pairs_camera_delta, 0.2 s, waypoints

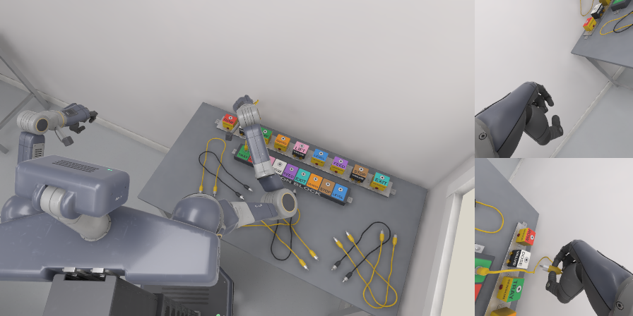R 49 -173 1300, 45 13 89, -61 -67 41, 2, tips 18 33 107, 19 56 110, 6 45 63, -10 43 56, -22 42 51. L -573 -126 1245, -11 27 96, -66 70 -27, 11, tips 18 -29 107, 18 -65 107, 6 -44 74, -10 -40 66, -21 -39 59. Base. Camera 1236, -3 -49 -87

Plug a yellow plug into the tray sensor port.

R: position x=+30 y=-9 z=+4 rotation rx=+5.4 ry=+7.3 rz=-1.4 grip=-2 thumb thumb_x=+2 thumb_y=+23 thumb_z=-14 index index_x=+5 index_y=-23 index_z=-17 middle middle_x=+0 middle_y=+0 middle_z=+0 ring ring_x=+0 ring_y=-1 ring_z=+0 little little_x=+1 little_y=-1 little_z=+1 | L: position x=+0 y=+0 z=+0 rotation rx=+0.4 ry=+0.0 rz=+0.2 grip=-1 thumb thumb_x=+0 thumb_y=+0 thumb_z=+0 index index_x=+0 index_y=+0 index_z=+0 middle middle_x=+0 middle_y=+1 middle_z=+1 ring ring_x=+0 ring_y=-1 ring_z=-1 little little_x=+0 little_y=-1 little_z=-1 | base forward=+0 left=+0 turn_left=+0.0
